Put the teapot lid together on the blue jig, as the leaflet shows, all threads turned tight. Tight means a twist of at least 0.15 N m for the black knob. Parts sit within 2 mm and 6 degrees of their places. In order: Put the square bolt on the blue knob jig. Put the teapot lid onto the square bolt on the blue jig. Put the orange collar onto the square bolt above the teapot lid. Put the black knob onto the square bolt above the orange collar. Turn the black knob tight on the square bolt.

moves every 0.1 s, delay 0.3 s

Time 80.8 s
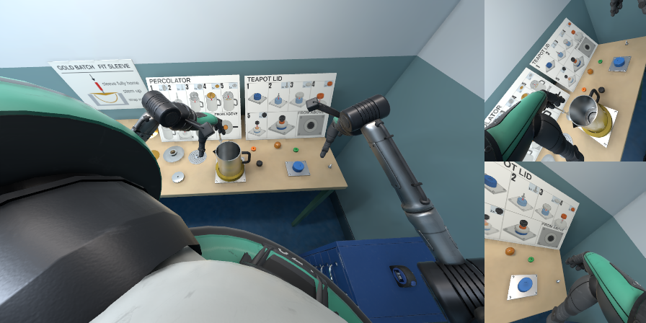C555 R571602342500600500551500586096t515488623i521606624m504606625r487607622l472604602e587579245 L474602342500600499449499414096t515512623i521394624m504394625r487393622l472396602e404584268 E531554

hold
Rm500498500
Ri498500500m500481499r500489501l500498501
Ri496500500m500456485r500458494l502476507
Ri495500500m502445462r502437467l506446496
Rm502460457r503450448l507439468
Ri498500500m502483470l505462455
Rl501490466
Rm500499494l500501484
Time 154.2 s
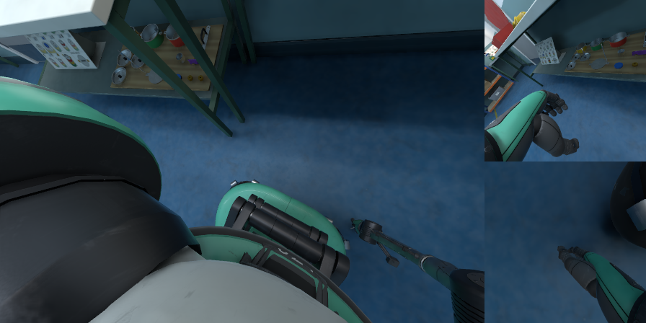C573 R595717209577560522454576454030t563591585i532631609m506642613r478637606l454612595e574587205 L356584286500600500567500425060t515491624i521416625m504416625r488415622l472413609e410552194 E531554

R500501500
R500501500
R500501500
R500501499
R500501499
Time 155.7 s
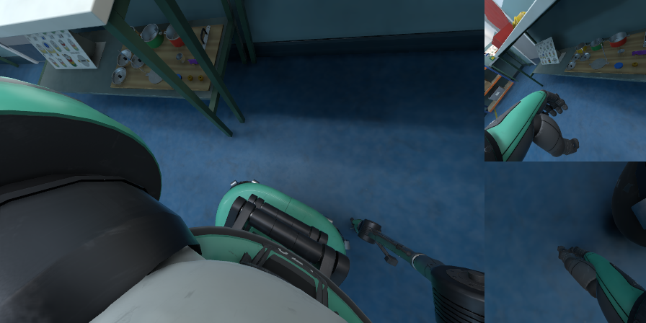C573 R595719209577560522454576454030t563591585i532631609m506642614r478638606l454612595e569589205 L356584286500600500567500425060t515491624i521416625m504416625r488415622l472413609e410552194 E531554

hold
hold
Rt505497502i500503498m500505497r501497502l500501499
hold
Rt504497501i500502498r500498501
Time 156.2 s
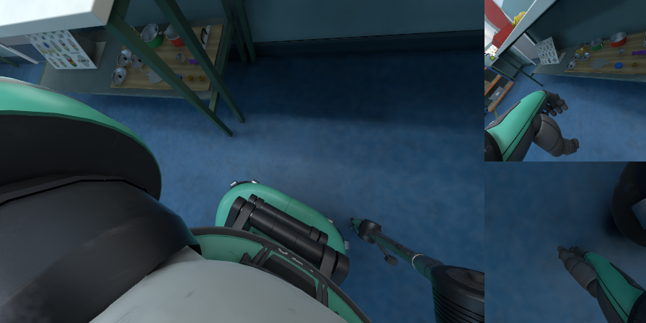C573 R595719209577560522454576454028t563591585i532631609m506638616r478638606l454612595e569589205 L356584286500600500567500425060t515491624i521416625m504416625r488415622l472413609e410552194 E531554

R499500499m500502498r500502498
hold
Rm499503497
R499500500
hold
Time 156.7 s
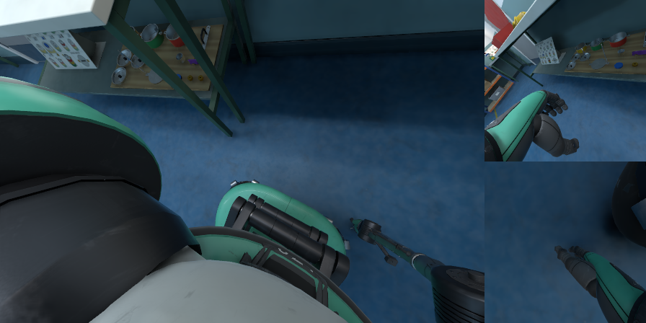C573 R595719208577560522454576454035t569588587i532633607m506641614r479631611l454613594e569589205 L356584286500600500567500425060t515491624i521416625m504416625r488415622l472413609e410552194 E531554

hold
R499501499m499503497
hold
R500500500m499504497
Rm499503498
Rm499504497
R500500500
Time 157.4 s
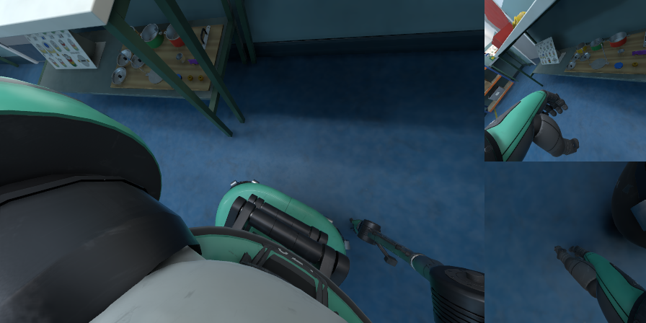C573 R595719208577560521454576454035t569587587i532633607m506641613r479631611l454613594e568589205 L356584286500600500567500425060t515491624i521416625m504416625r488415622l472413609e410552194 E531554

Rm499505496
hold
R500500500m500501499r499504496
Rt509487506i498499500m500500499
Rt509453523i494499500m499497500r502500499l501502499
Rt487417531i492498500m498492498r505499499l506506496
Rt449400517i492497500m498491497r507498496l510508494
Rt441422498i494498500m499494496r505500494l512508493
Rt460459489i497499500m499494498r503502495l509506494
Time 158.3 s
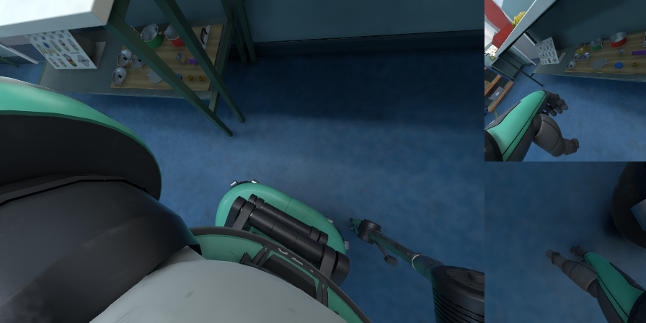C573 R595719208577560522454576454062t578559602i528632607m505640613r480630612l454615593e569589205 L356584286500600500567500425060t515491624i521416625m504416625r488415622l472413609e410552194 E531554

Rt481484491m498498498r503502497
Rt492494493m498500497r504502497
Rm498501497r504502496l501501499
Rt498499497m497501498r505501497
Rm499501500r503499499
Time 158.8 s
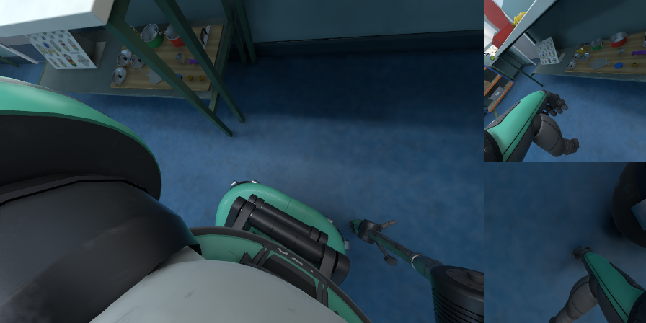C573 R595719208577560522454576454096t518465610i521630607m505629609r484631606l468624584e569589205 L356584286500600500567500425060t515491624i521416625m504416625r488415622l472413609e410552194 E531554

Rr500499501
Rm501500501
hold
hold
Rr499500501
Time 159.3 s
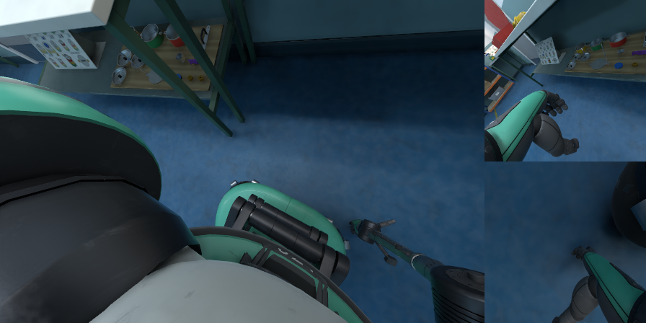C573 R595719208577560522454576454096t515464606i521630607m504631607r489631603l469625583e569589205 L356584286500600500567500425060t515491624i521416625m504416625r488415622l472413609e410552194 E531554

hold
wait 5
R500497500
R500494500
R501493500
R500493500
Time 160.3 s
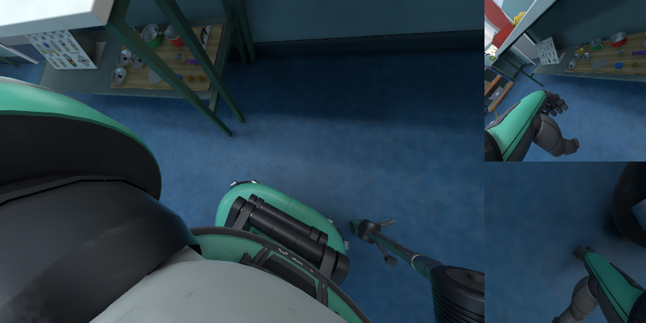C573 R595719208577560522454576454096t515464606i521630607m504630608r487631605l469625583e569589205 L356584286500600500567500425060t515491624i521416625m504416625r488415622l472413609e410552194 E531554

R500492499503500502500
R501491499506500503500
R502491498507500504500
R501491499508500504500
R501491498508500504500
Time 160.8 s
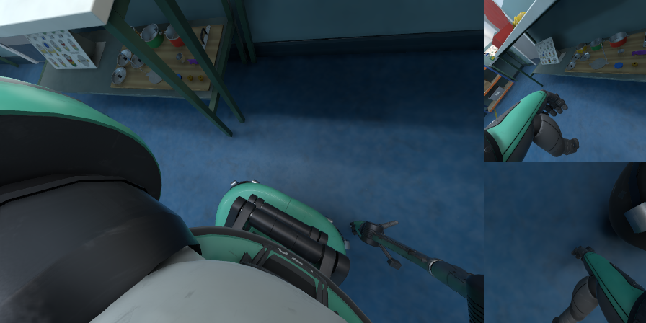C573 R595715208576561523452576456096t515464606i521630607m504630608r487631605l469625583e577585204 L356584286500600500567500425060t515491624i521416625m504416625r488415622l472413609e410552194 E531554

R500492498508500504500
R501492498508500504500
R501492498507500503500
R501495499504500502500
hold
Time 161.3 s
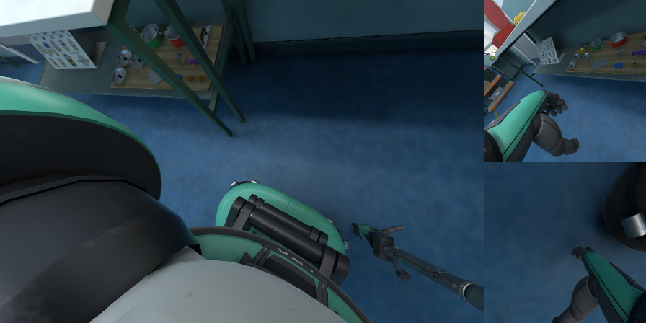C573 R595710208571562532446578468096t515464606i521630607m504630608r487631605l469625583e587580198 L356584286500600500567500425060t515491624i521416625m504416625r488415622l472413609e410552194 E531554

hold
hold
B500504500
B500514500
B500523500
B500523501
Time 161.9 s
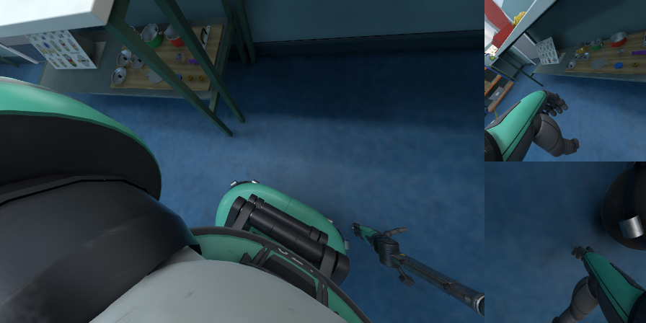C573 R595709208570563535444578472096t515464606i521630607m504630608r487631605l469625583e590578194 L356584286500600500567500425060t515491624i521416625m504416625r488415622l472413609e410552194 E531554

B500513501
hold
hold
hold
hold
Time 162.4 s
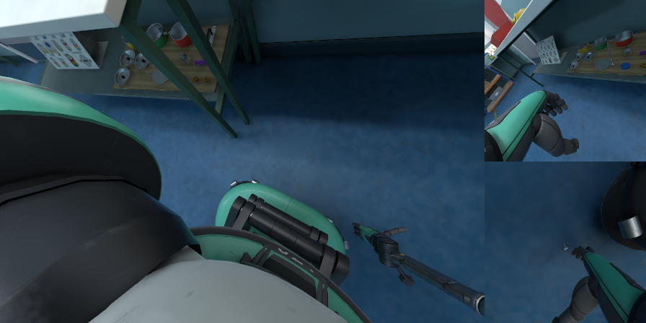C573 R596708207570562535444578472096t515464606i521630607m504630608r487631605l469625583e591577194 L356585286501600500567499425060t515491624i521416625m504416625r488415622l472413609e411552194 E531554

hold
hold
hold
Rt513508507i501502499m500502500
Rt545536511i502507496m500506501r500502499
